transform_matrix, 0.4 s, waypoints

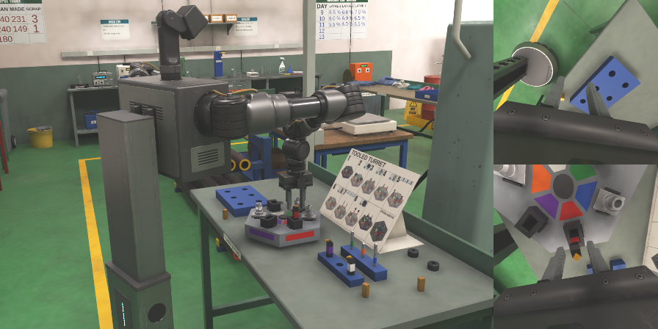R 442 -142 143, 1 0 -100, 94 -34 0, 40. L 397 401 232, 0 0 -100, 100 9 0, 40. Base. Camera -721 -1260 751, 62 74 -27, 76 -65 -2
right matrix: 0.341 0.940 0.007 0.442 0.940 -0.341 0.005 -0.142 0.007 0.005 -1.000 0.143; gripper: 0.040
left matrix: -0.089 0.996 0.002 0.397 0.996 0.089 0.001 0.401 0.001 0.002 -1.000 0.232; gripper: 0.040
base: 0.000 0.000 0.000

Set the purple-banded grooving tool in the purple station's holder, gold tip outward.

right matrix: 0.652 0.759 -0.001 0.434 0.759 -0.652 0.007 -0.183 0.004 -0.005 -1.000 0.176
left matrix: -0.089 0.996 0.002 0.396 0.996 0.089 0.001 0.401 0.000 0.002 -1.000 0.232
